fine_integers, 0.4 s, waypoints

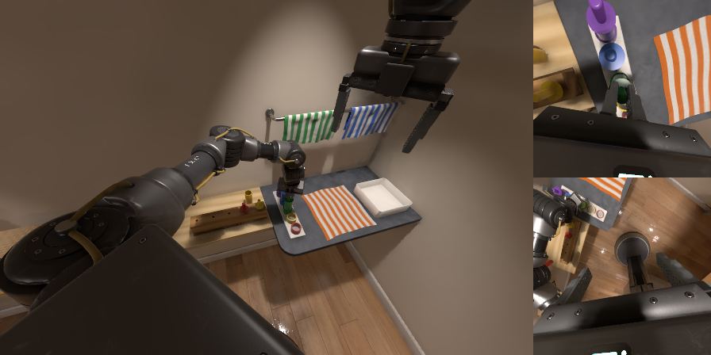R 453 56 618, 0 0 -100, 0 -100 0, 110. L 637 271 129, 23 10 -97, 37 -93 0, 15. Base. Head 35 44. Camera 118 47 779, 60 41 -69, 57 -82 0
45341,5577,61813,31413,4,-1,11000,63700,27148,12904,-30124,-5813,-3751,1472,0,0,0,6034,7613

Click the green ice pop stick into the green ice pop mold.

45368,5601,61795,31414,4,-1,11000,63750,27199,12167,-30124,-5806,-3747,0,0,5,0,6034,7613
